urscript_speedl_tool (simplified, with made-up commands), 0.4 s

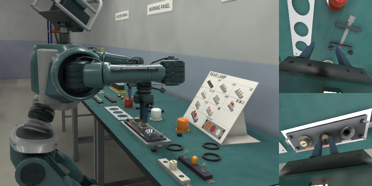R 27 354 1214, 0 100 0, 38 0 -93, 22. L -8 333 1566, 1 100 0, 93 -1 38, 70. Base. Camera 419, 0 19 98, 100 -2 0

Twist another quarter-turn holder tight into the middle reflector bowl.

right: speedl(in_tool([0.000, 0.000, 0.016, 0.00, 0.00, 0.00]), a=5)
right: rq_move(222)
left: speedl(in_tool([0.000, 0.000, 0.000, 0.00, 0.00, 0.00]), a=5)
left: rq_move(92)
set_base([0.000, 0.000, 0.000])
